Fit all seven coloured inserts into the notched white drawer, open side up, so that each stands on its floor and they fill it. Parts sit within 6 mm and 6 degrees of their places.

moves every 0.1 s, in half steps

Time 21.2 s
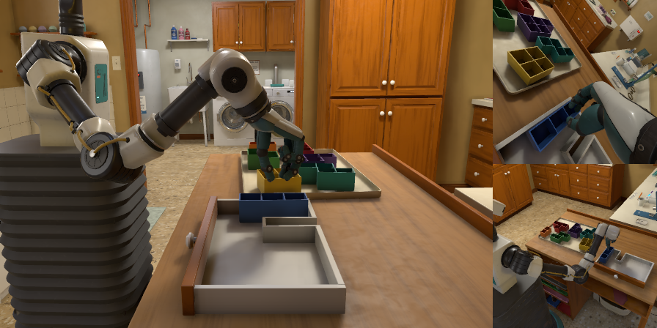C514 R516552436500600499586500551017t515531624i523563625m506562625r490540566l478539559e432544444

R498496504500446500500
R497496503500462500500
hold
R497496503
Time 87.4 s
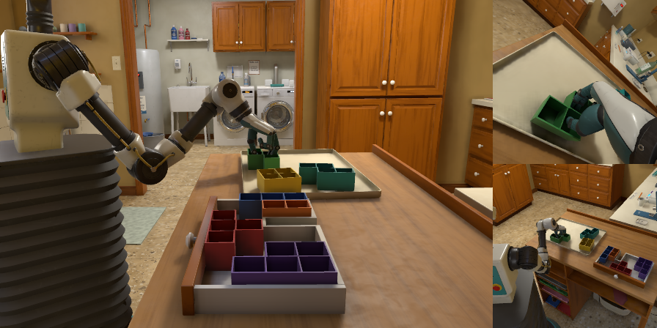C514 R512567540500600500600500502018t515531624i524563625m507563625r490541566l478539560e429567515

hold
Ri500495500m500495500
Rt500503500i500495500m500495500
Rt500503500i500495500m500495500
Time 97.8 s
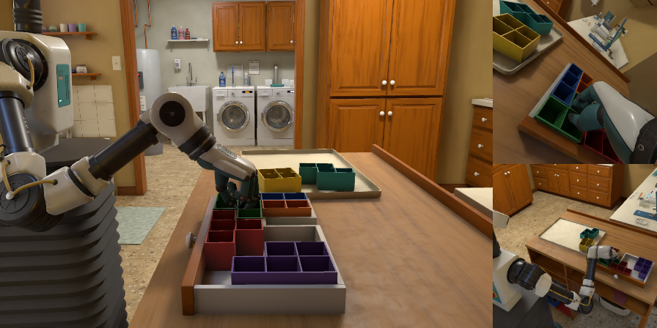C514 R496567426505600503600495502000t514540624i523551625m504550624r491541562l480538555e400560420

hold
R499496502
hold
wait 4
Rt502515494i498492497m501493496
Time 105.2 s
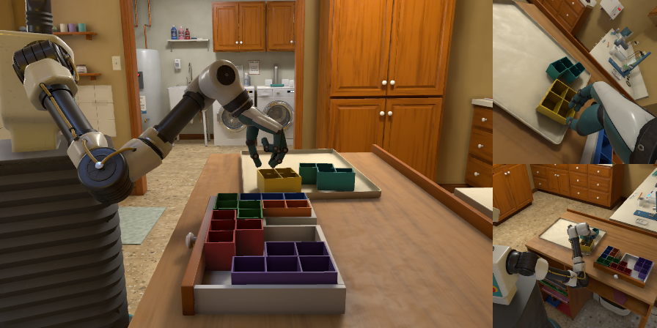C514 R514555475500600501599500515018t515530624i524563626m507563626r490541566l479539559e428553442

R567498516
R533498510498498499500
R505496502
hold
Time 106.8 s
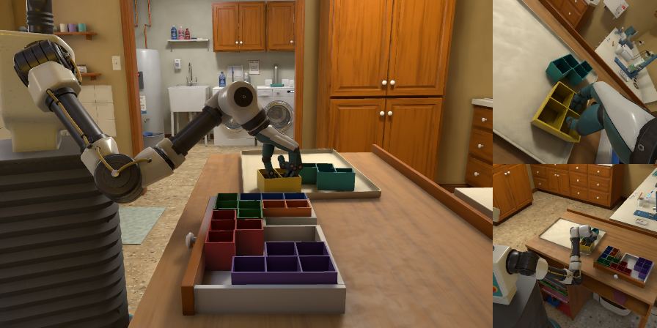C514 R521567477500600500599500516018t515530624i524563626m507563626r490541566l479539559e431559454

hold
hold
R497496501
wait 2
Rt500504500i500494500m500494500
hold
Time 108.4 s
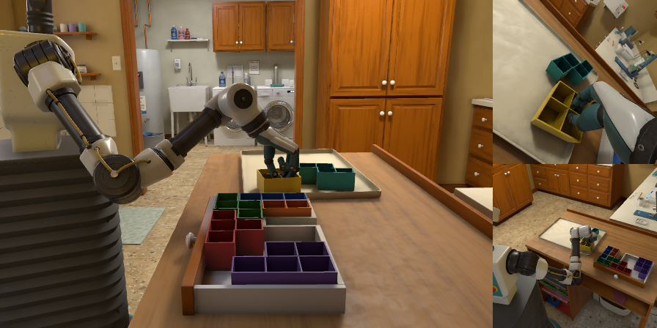C514 R521567477500600500599500516000t515539624i523552625m506551625r490541565l479539558e430559454

Rr500500497
Rt504527487r500500497l501501497
Ri495488495
Ri494489495r500500497
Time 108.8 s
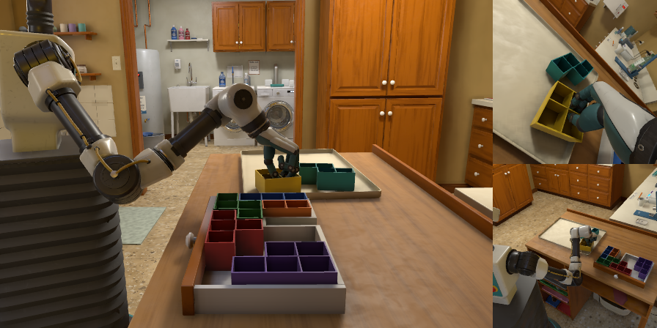C514 R521568477500600500599500516000t515539624i526550624m507551625r490540561l479540555e430559454

Rt503528486m498486492r500501497l500500498
hold
Rt504528487i497487494r500500498l501498501
hold
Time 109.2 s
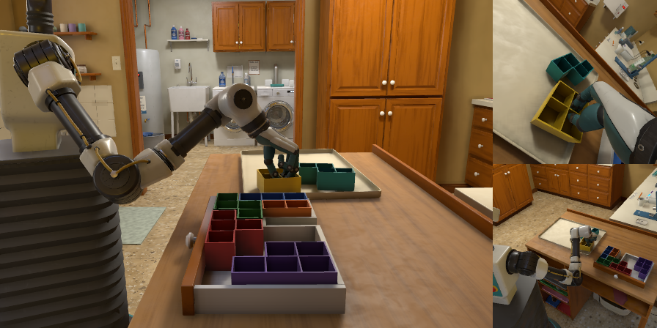C514 R521568477500600500599500516000t515540623i522551625m507551625r490541558l479539553e430559454

Rr500500499
hold
hold
Rt503527487
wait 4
R497486501
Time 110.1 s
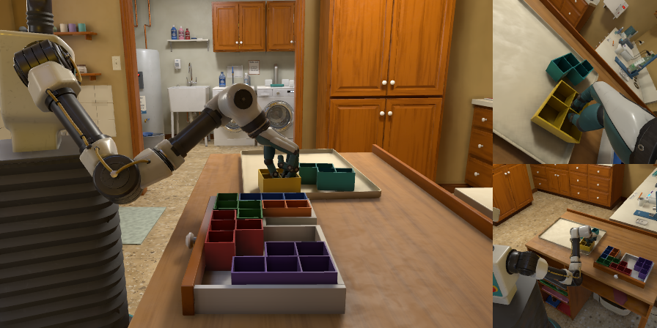C514 R521568477500600500599500516000t515540624i521551625m507551625r490541558l480538554e430559454

R497474501
R497456501
R499442502
R497434501
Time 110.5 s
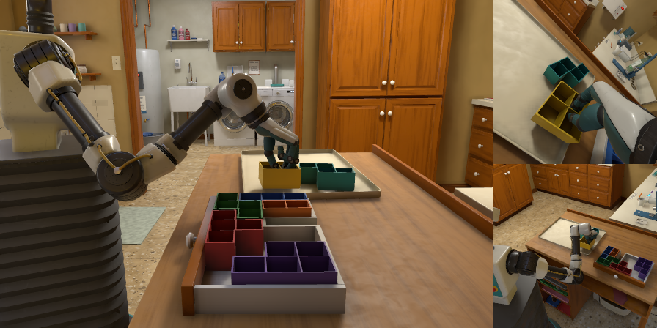C514 R521561477500600500599500516000t515540624i520551625m507550624r490541558l480538554e433557454

R500434500500498500500
R517440496500486500500
R532450492500476500500
R527468492500480500500
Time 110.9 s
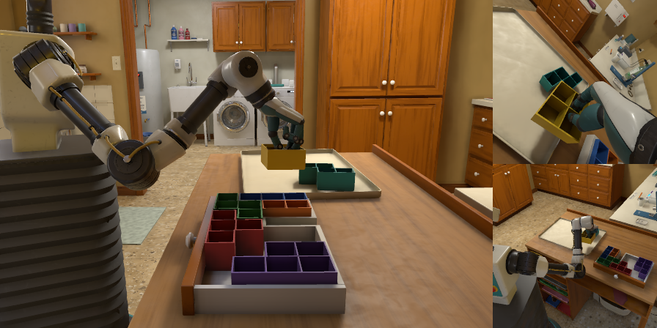C514 R524549476500600500597500524000t515540624i520551625m507550624r490541558l480538554e440550454

hold
R497494501
hold
hold
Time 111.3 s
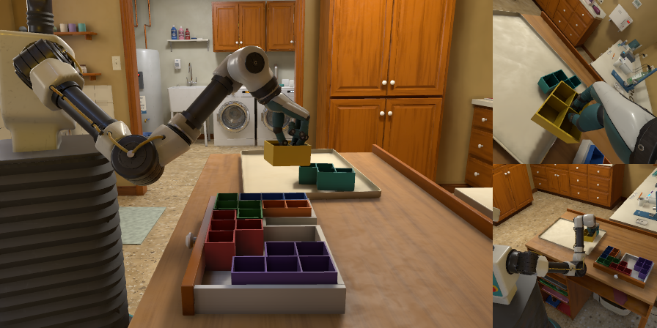C514 R526548475500600500596500528000t515540624i520551625m507550624r490541558l480538554e441548454

B500497497
B501489487
B502476472
B503465458
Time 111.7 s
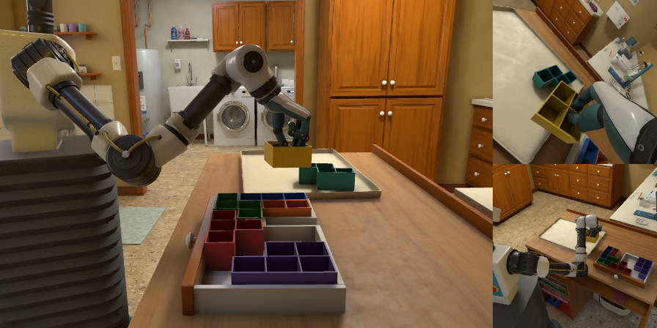C514 R525548466500600499597500524000t515540624i520551625m507550624r490541558l480538554e440548447

B504456448
B504450442
B503449440
B503452443
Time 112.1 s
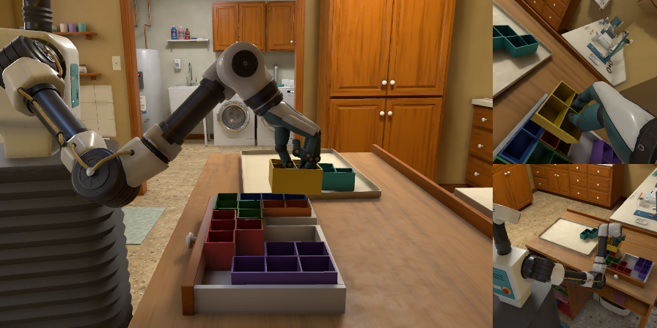C514 R523549420500600500600500508000t515540624i520551625m507550624r490541558l480538554e435548416

B503458450
B502468461
B501479475
hold
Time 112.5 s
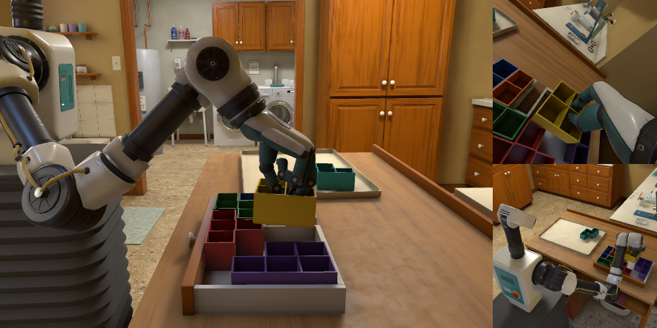C514 R515548388500600500600500496000t515540624i520551625m507550624r490541558l480538554e428549396

hold
hold
hold
hold
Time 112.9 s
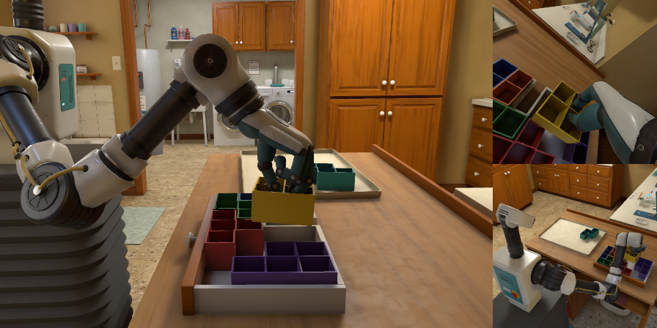C514 R515548390500600500600500496000t515540624i520551625m507550624r490541558l480538554e428548395

hold
hold
hold
hold
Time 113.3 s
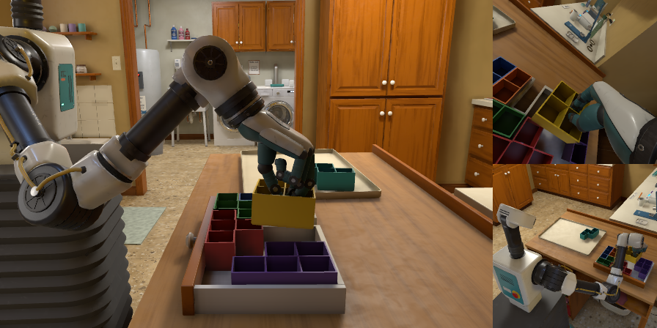C514 R515548388500600500600500496000t515540624i520551625m507550624r490541558l480538554e428548395

hold
R499496502
R505496509503494497500
R514496517504488495500
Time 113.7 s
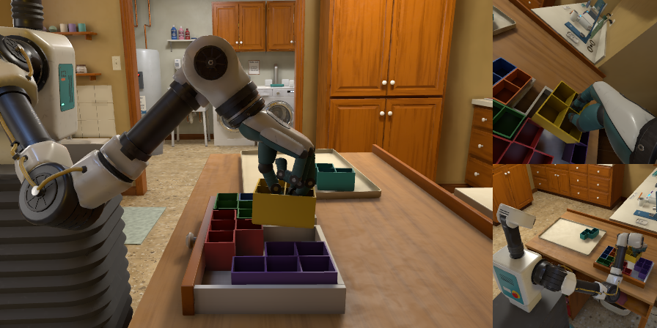C514 R516548389501600501600499497000t515540624i520551625m507550624r490541558l480538554e428548395

R520496520505484493500
R520498520505484493500
R511512514504488495500
R501526507
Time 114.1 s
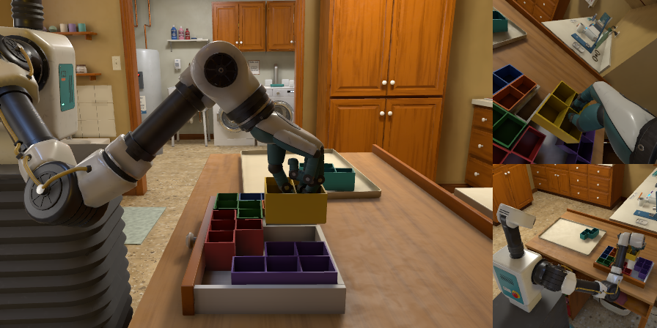C514 R520549392504600504600496507000t515540624i520551625m507550624r490541558l480538554e429548396

R497524503
R497510501
R499500502
hold
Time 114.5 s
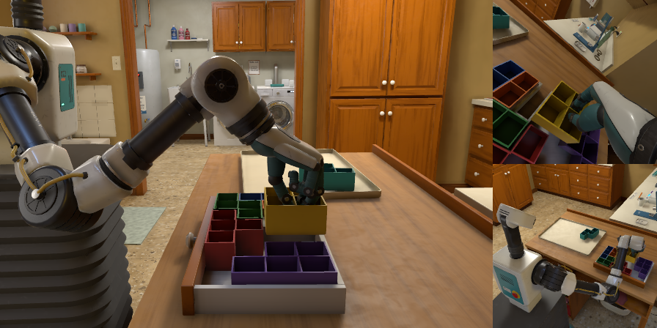C514 R520553392504600504600496508000t515540624i520551625m507550624r490541558l480538554e427550396

hold
R497496501
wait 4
R497498501
R496500498
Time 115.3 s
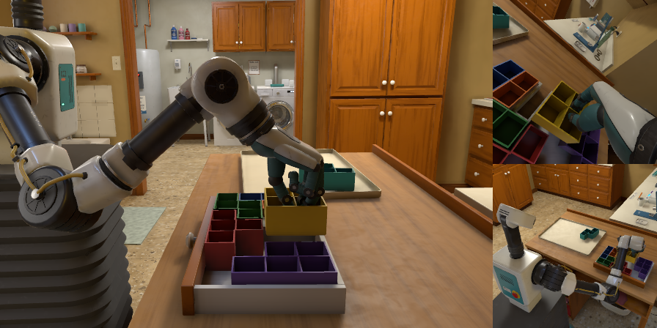C514 R520553392504600504600495508000t515540624i520551625m507550624r490541558l480538554e427550396

R496502498
R497504501
R497504503
R497504503
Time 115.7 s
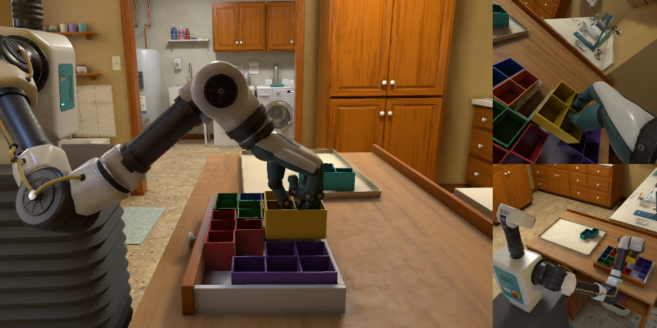C514 R519555392504600504600495508000t515540624i520551625m507550624r490541558l480538554e426550395

R497504501
R497504501
R497502501
R496502500
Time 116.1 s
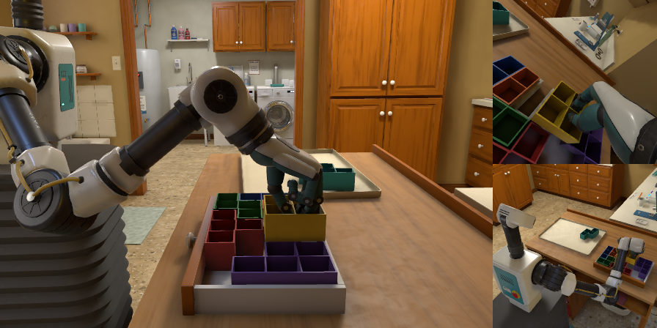C514 R519557392504600504600496508000t515540624i520551625m507550624r490541558l480538554e426551395

R496502500
R496504500
R497502501
R496504500
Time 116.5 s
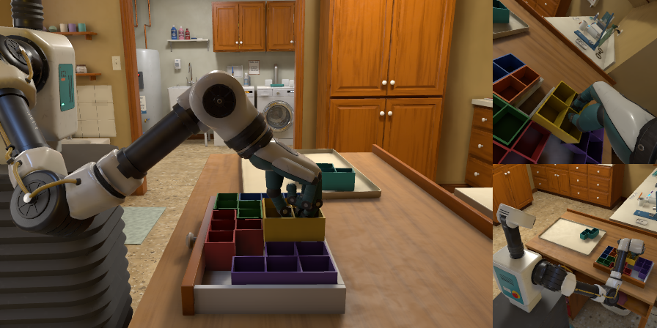C514 R519558392504600504600495508000t515540624i520551625m507550624r490541558l480538554e425551395

R496504500
R496504500
R497500501
R499502502
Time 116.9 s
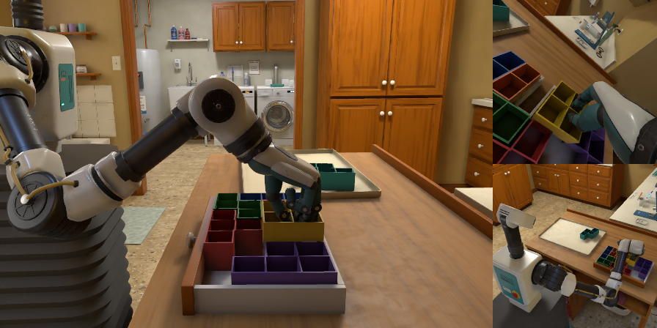C514 R518559391504600504600496508000t515540624i520551625m507550624r490541558l480538554e424552394

R499502502
R499504502
R498506504
R498508504
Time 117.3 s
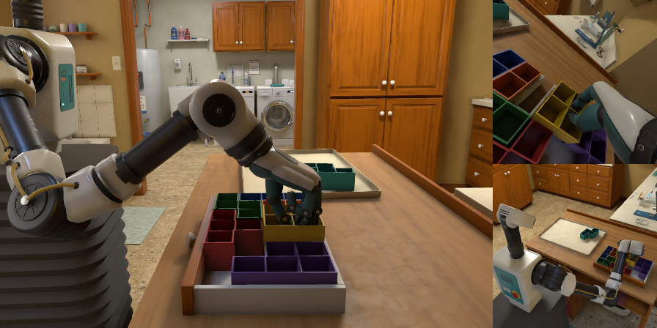C514 R519561391504600504600495508000t515540624i520551625m507550624r490541558l480538554e423552395

R498510504
R497508501
R497508503
R498508504
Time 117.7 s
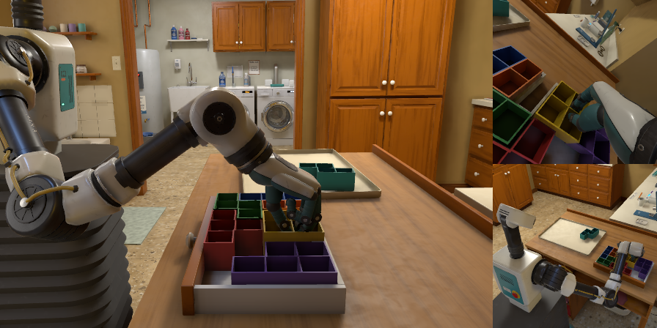C514 R519564391504600504600496508000t515540624i520551625m507550624r490541558l480538554e422553395

R498508504
R499508502
R497508501
R497508501
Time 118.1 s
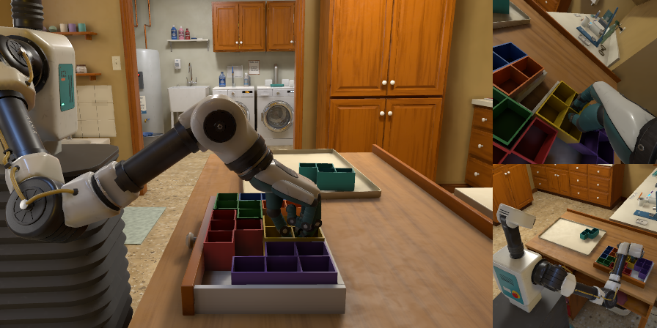C514 R519566391504600504600496508000t515540624i520551625m507550624r490541558l480538554e422554396

R497506501
hold
hold
Rt501514494i500493497m499493496l499500500
Rt500499500i500499500m500499500l500500501
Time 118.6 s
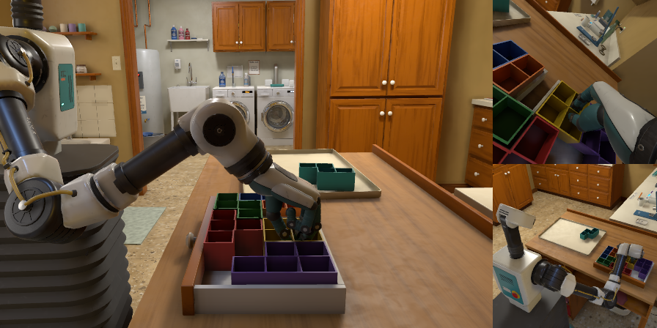C514 R519567391504600504600495508000t515540624i521551625m507550624r490541558l479538554e421555396

Rt500498500i500502500m500502500l501500500
Rt500496500i500504500m500504500l501500500
Rt500492500i500509500m501512500r500500502l500500501
Rt500491500i501512500m501512500r500500504l500501503
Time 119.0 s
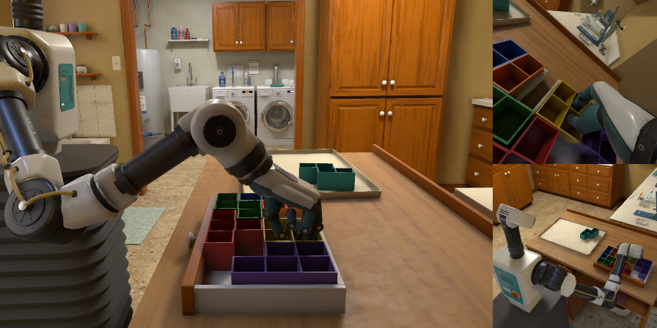C514 R519568391504600504600496508005t515535624i521555625m508555625r490541558l479538554e421555396

Rt500496500i502508500m500508500r500499503l500500503
Ri501503500r500500502
R498488504t500501501i501500501m499500501r500500502l500500502
R498478504i501500501m499500501r500500502
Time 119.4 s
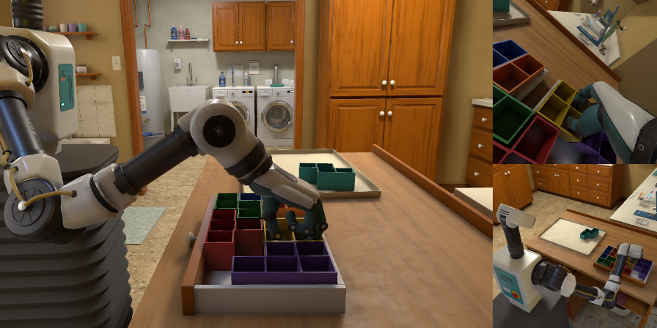C514 R519567391504600504600496508018t515530624i522563625m508563625r490541562l479538558e421555396

R499462502m498500500r500500502
R497448501i501500500m499500500r500500502l501501501
R507440499497496501500r500500502
R525438498491486505500r500500502l500501501
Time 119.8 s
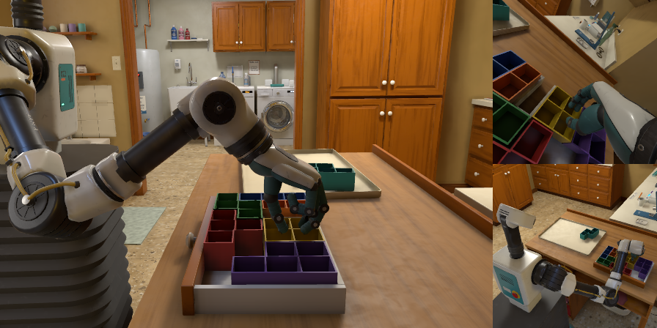C514 R519559391504600504600496509018t515530625i524563626m506563625r490541564l479539559e425551395

R529450498490468507500r500500502
R517472501493446506500
R502490501497432501500
R496496498500426500500
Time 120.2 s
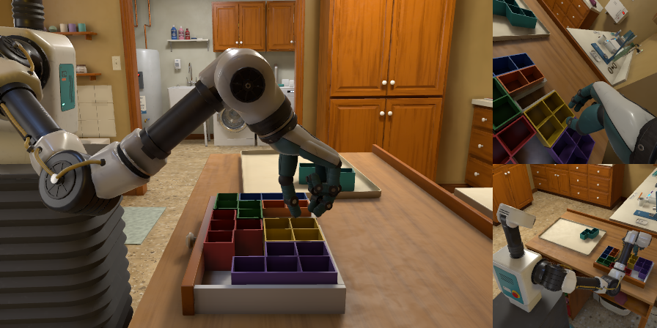C514 R523553391500600500591500541018t515530625i524563626m506563625r490541566l478539560e435543397

R496496500501432498500
R498496504501444498500
R498496504500464500500
R498494504500482500500
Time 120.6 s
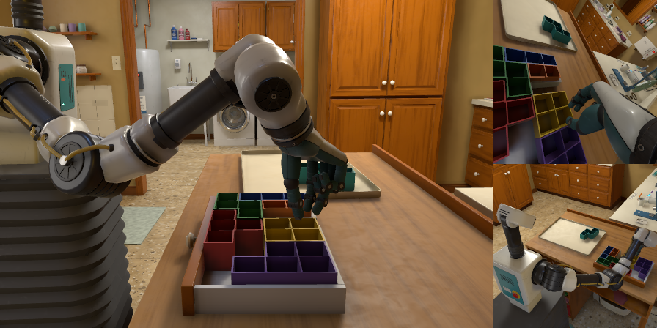C514 R523553391500600500569500573018t515530625i524563626m506563625r490541566l478539560e441535397

hold
R496496500
hold
hold
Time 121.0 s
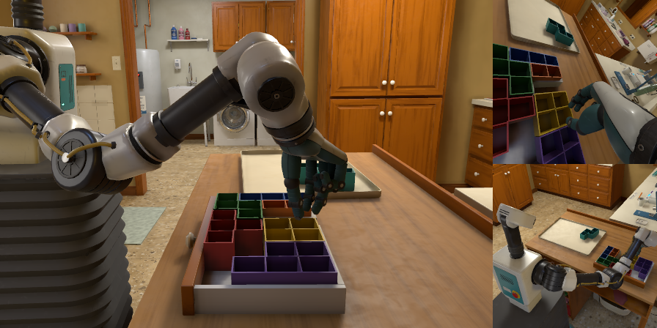C514 R523553390500600500567500574018t515530625i524563626m506563625r490541566l478539560e441535397

hold
B500500503
B500500512
B500499525
B500499539
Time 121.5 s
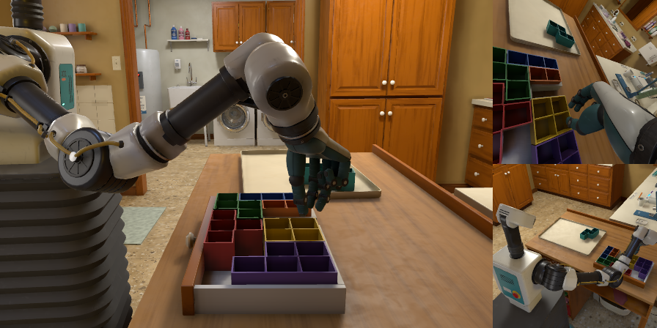C514 R526553396500600500565499576017t515530625i524563626m506563625r490541566l478539560e444535400

B500499551
B500499561
B500499569
B500499576
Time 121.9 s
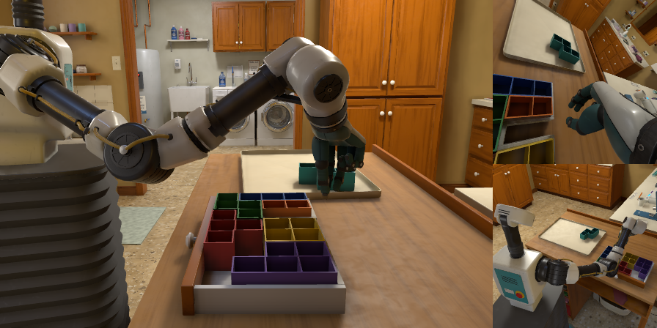C514 R539553423500600500551500586017t515530625i524563626m506563625r490541566l478539560e458535413

B500499579
B500499579
B500499576
B500499571
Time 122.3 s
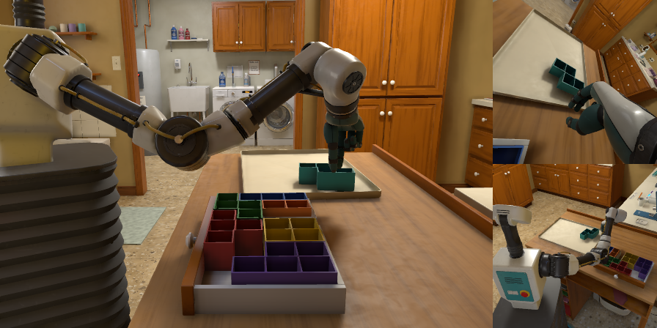C514 R549553462500600500530500595017t515530625i524563626m506563625r490541566l478539560e472535434

B500499564
B500499555
B500499544
B500500531
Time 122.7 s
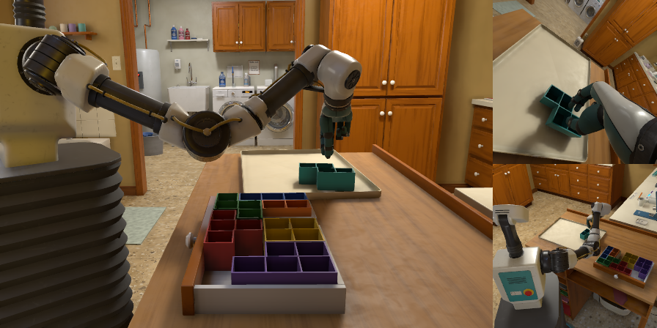C514 R551553491500600500514500599017t515530625i524563626m506563625r490541566l478539560e479535451

B500500517
hold
hold
hold
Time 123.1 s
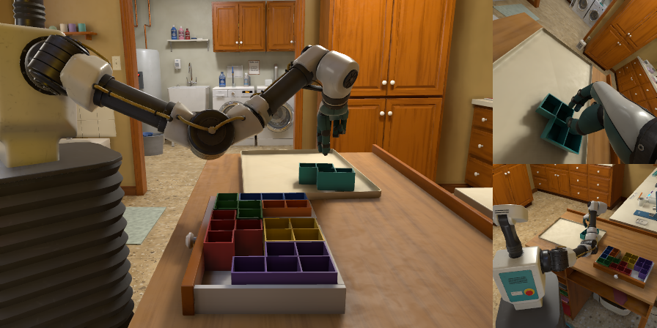C514 R551553496500600500511500599017t515531625i524563626m506563625r490541566l478539560e480535454

hold
hold
hold
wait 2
R498516490500502500500
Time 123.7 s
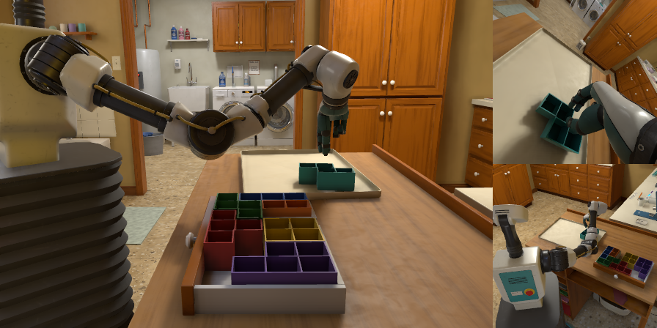C514 R551553496500600500511499599017t515531625i524563626m506563625r490541566l478539560e480535454

R497536481
R498548484
R498544495500502500500
R496538500
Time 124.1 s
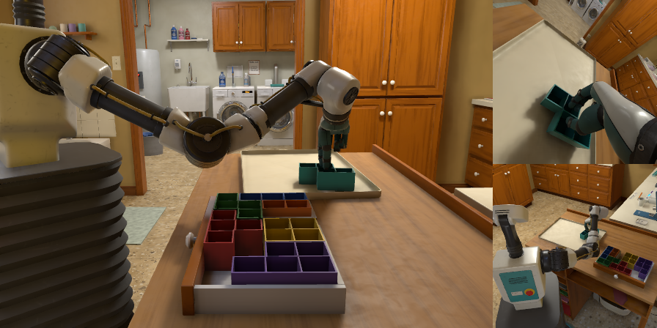C514 R551562494500600500513500599017t515531625i524563626m506563625r490541566l478539560e478538451

R495530502
R496520500
R497514501
hold
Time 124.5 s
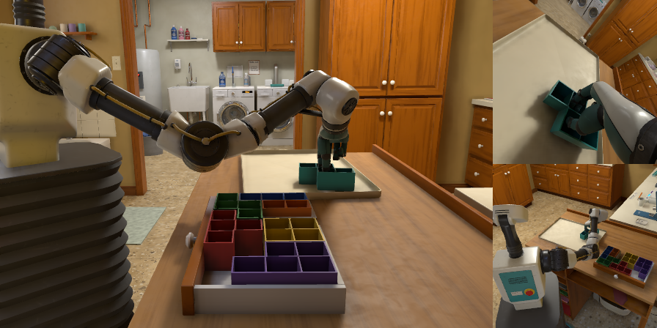C514 R551567494500600500513500599017t515531625i524563626m506563625r490541566l478539560e477541450

R497500501
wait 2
R496496500t500506500i500494500m500495500
hold
Rt500506500i500493500m500495500
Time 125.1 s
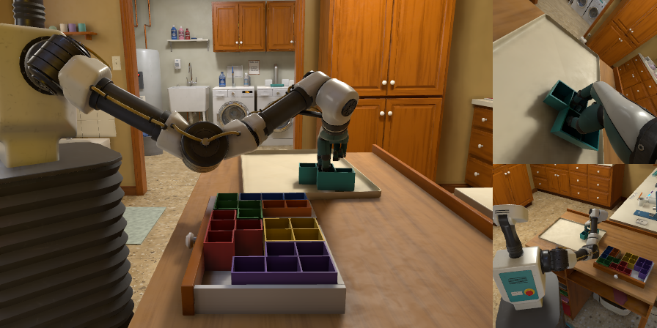C514 R551567494500600500513500599010t515534625i524559626m506559625r490541566l478539560e477541450

Rt500506500i500493500m500495500
Rt500506500i500493500m500495500
Rt500506500m500495500
Rt500503499i499496499m500499500
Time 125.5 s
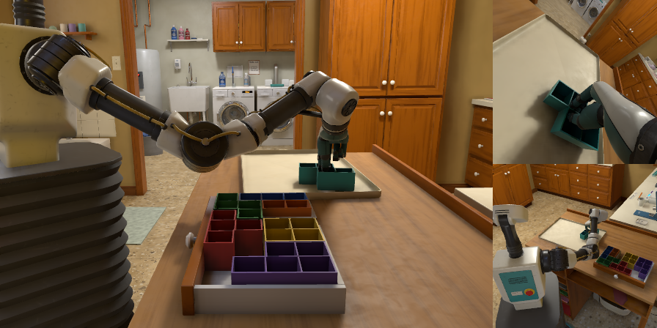C514 R551567494500600500513500599000t515539625i524553627m506554626r490541566l478539560e477541450

Rt501514494i498492496m499495497r500500498l501500499
Rt503525488i496486494m499490494r500500497l501500497
Rt504532484i495484493m499486492
Rr500500497l501500497
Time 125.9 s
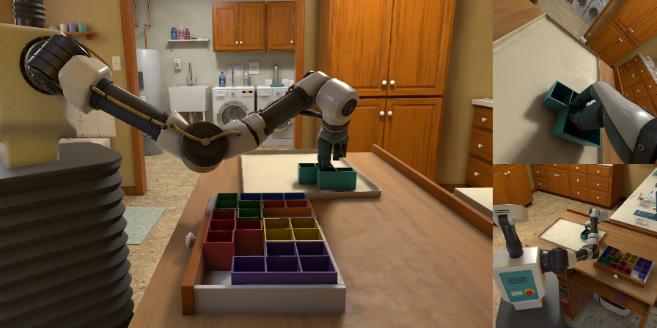C514 R551568494500600500513500599000t514541624i522552626m507554625r490540564l479539557e477541450

Rt505530485i498484492l501499497
Ri501484492
hold
hold
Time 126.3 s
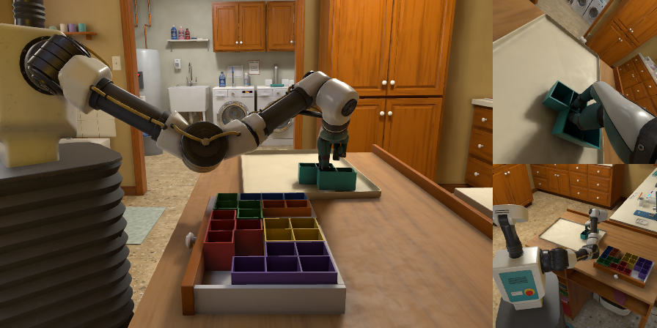C514 R551567494500600500513500599000t515540624i523551625m509552624r491540562l480538555e477541450

Ri496485493m496487492
hold
hold
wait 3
R497486501
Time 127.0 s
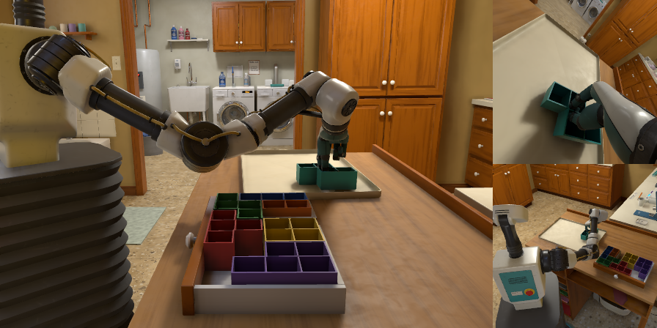C514 R551567494500600500513500599000t515540624i526550625m509553625r491540562l480538555e477541450

R497474501
R497454501
R496440498
R496432498
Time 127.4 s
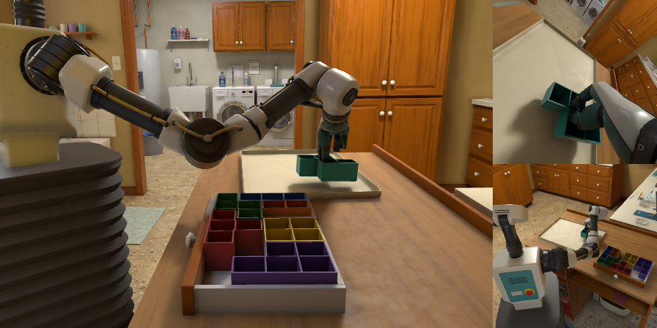C514 R551560494500600500513500599000t515540624i525549625m509553625r491540562l480538555e478538451

R494434499
R474442500498510499500
R457452499498522499500
R461470498500544500500
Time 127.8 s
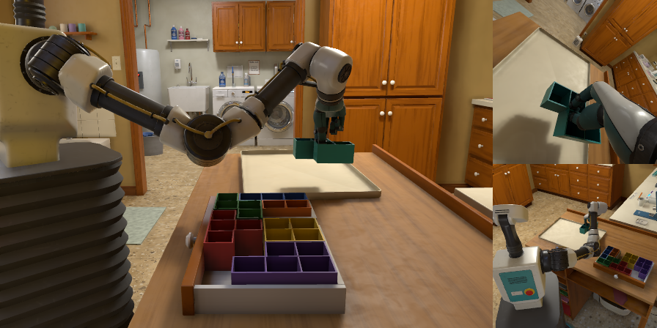C514 R547549494500600499520501598000t515540624i525549625m509553625r491540562l480538555e478538448

R482486501500562500500
R495496502500572500500
R498498504500572500500
R497496501500562500500
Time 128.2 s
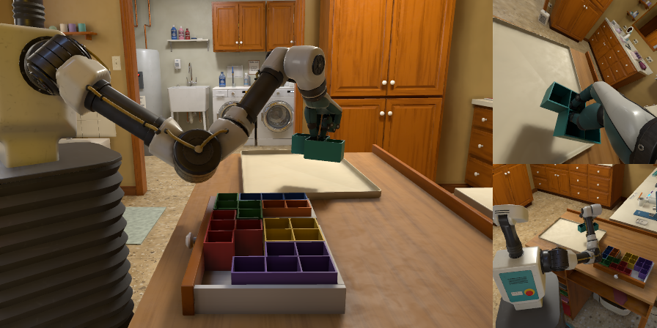C514 R545548494500600500562500579000t515540624i525549625m509553625r491540562l480538555e473545445

R497496501500548500500
R496496500500526500500
R496496500500510500500
hold
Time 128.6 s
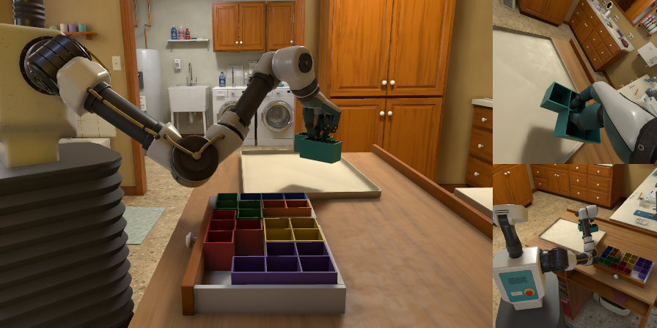C514 R545548494500600500578500563000t515540624i525549625m509553625r491540562l480538555e472548448

hold
R497496501
B500500498
B499501490
B497501477
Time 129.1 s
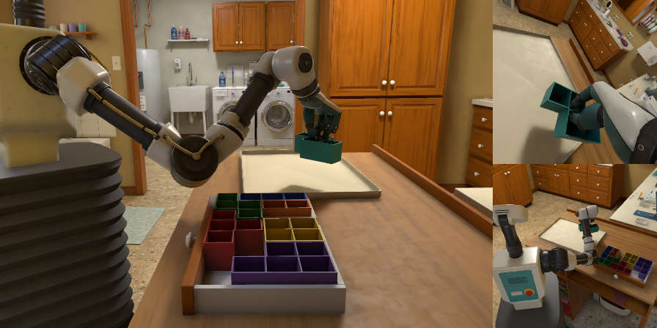C514 R545548492500600500578500562000t515540624i525549625m509553625r491540562l480538555e471548447

B495502465
B494502454
B493503444
B492504434
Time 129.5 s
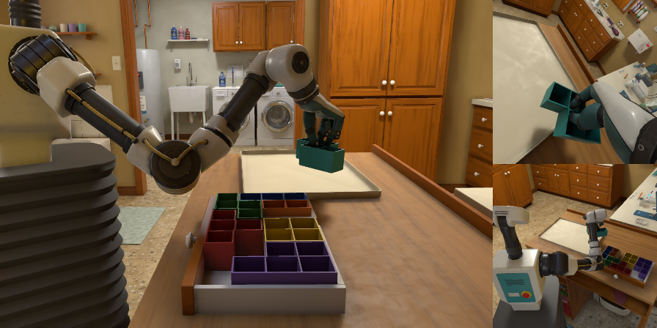C514 R542548469500600500586500552000t515540624i525549625m509553625r491540562l480538555e463548433

B491505427
B490505423
B490505420
B490504419
